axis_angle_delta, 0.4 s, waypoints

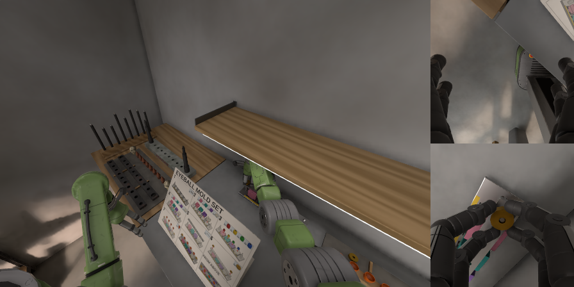R 673 -129 85, 0 0 -100, 100 -10 0, 8, tips 18 -14 145, 18 11 145, -18 13 145, -18 -11 145. L 370 380 136, 0 0 -100, 0 -100 0, 126, tips 18 74 147, 18 -74 147, -18 -74 147, -18 74 147. Base. Camera 122 8 742, 80 6 -59, 7 -100 0

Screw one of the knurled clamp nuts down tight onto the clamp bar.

right position: 0.0 0.0 0.1; rotation: -0.01 -0.01 1.00 8.0; gripper: 2.2; thumb: 0.0 -0.5 0.1; index: 0.0 0.8 0.2; middle: 0.0 0.6 0.1; ring: 0.0 -0.8 0.2
left position: -0.1 0.0 0.0
base: 0.0 0.0 0.0
